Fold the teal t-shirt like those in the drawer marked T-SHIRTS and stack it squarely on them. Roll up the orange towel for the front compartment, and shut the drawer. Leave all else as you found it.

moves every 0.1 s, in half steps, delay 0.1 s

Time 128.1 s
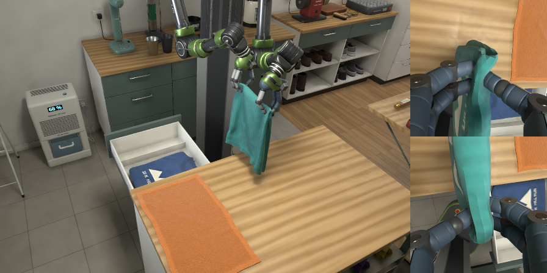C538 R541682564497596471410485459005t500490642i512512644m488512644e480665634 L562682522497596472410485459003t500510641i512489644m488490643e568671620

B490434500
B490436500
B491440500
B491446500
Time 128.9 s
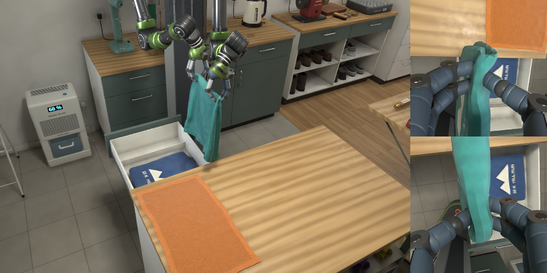C538 R494682583497596471410485459005t500490642i512512644m488512644e435665653 L515682541497596472410485459003t500510641i512489644m488490643e522671639

B499492500
hold
hold
hold
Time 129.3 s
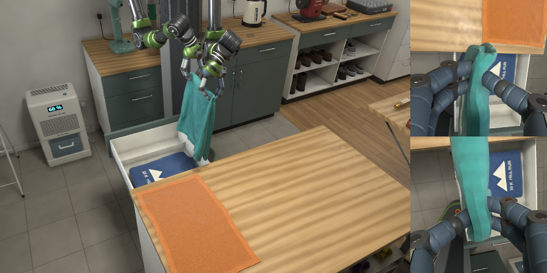C538 R490682585497596471410485459005t500490642i512512644m488512644e430665655 L511682543497596472410485459003t500510641i512489644m488490643e517671641

hold
hold
hold
hold
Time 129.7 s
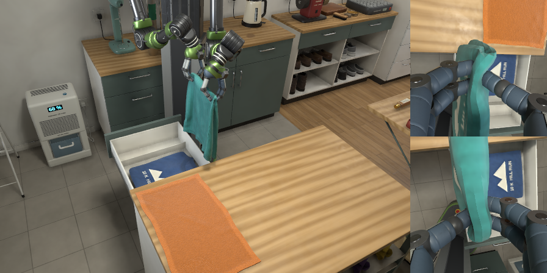C538 R491682584497596471410484459005t500490642i512512644m488512644e430665655 L512682542497596472410485459003t500510641i512489644m488490643e517671641

hold
hold
hold
L497498504
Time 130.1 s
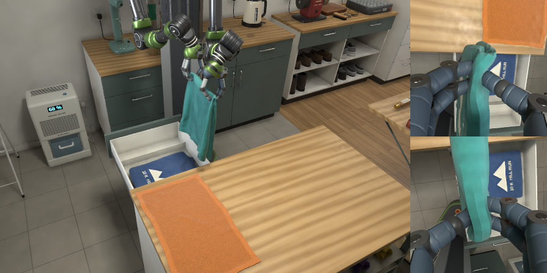C538 R491682585497596471410485459005t500490642i512512644m488512644e430665655 L511682542497596472410485459003t500510641i512489644m488490643e517671641

R496498505
hold
hold
hold
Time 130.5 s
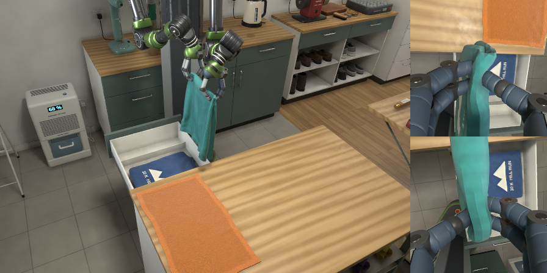C538 R491682585497596471410485459005t500490642i512512644m488512644e430665655 L511682543497596472410485459003t500510641i512489644m488490643e517671641

hold
hold
hold
hold
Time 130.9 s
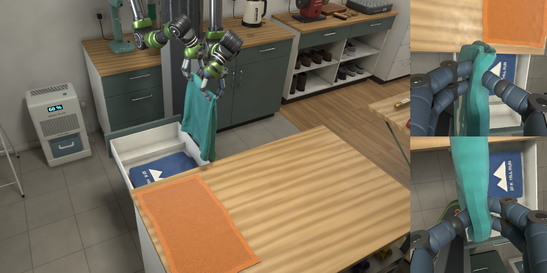C538 R491682585497596471410485459005t500490642i512512644m488512644e430665655 L511682543497596472410485459003t500510641i512489644m488490643e517671641

hold
hold
hold
hold
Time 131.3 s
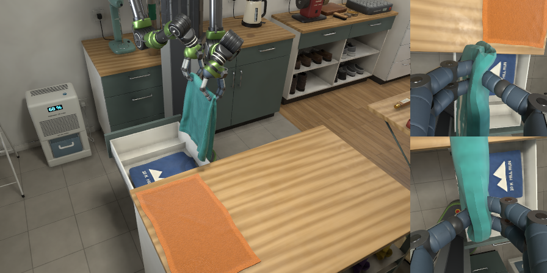C538 R491682585497596471410485459005t500490642i512512644m488512644e430665655 L511682543497596472410485459003t500510641i512489644m488490643e517671641

hold
hold
hold
hold
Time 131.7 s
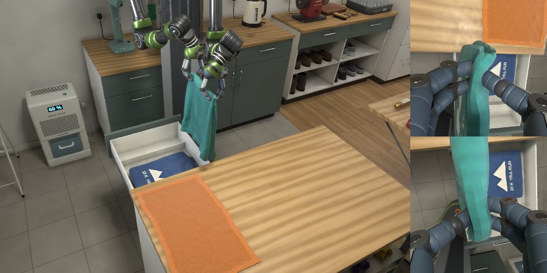C538 R491682585497596471410485459005t500490642i512512644m488512644e430665655 L511682543497596472410485459003t500510641i512489644m488490643e517671641

hold
hold
hold
hold
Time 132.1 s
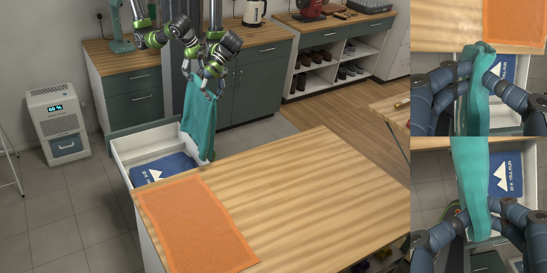C538 R491682585497596471410485459005t500490642i512512644m488512644e430665655 L511682543497596472410485459003t500510641i512489644m488490643e517671641

R506494515499500498500 L508494514498500501500
R513490525500500496500 L516490525496502502500
R521488534499498494500 L523486533497502504500
R525486537499498494500 L525486537496502505500
R525486537499498494500 L525486537
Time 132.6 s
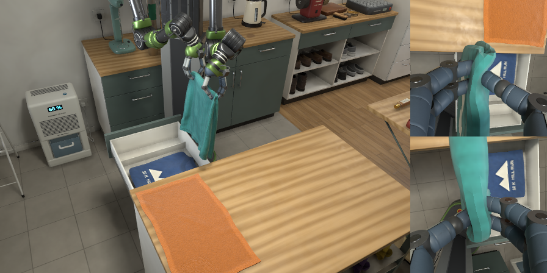C538 R492681587498596471410486459005t500490642i512512644m488512644e430666656 L514681545495596471410484460003t500510642i512489644m488490643e517672643

R522486536 L523488538496500505500
R522486536499498494500 L524486535
R522486536 L524486535496502505500
R522486536501498493500 L524486535
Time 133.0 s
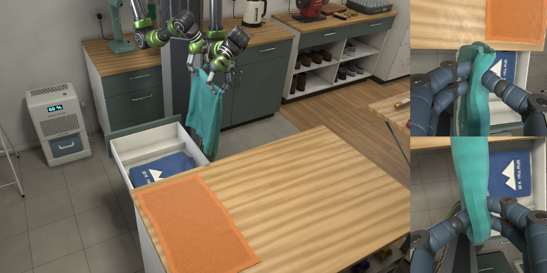C538 R497679593501596471410488458005t500490642i512511644m488512644e430666658 L518679551493595469410480460003t500510642i512489644m488490643e517672648

R523486538 L525486537496502505500
R522488536501498493500 L525486537
R523486538499498494500 L525486537497502504500
R522486536499498494500 L525486537497502504500
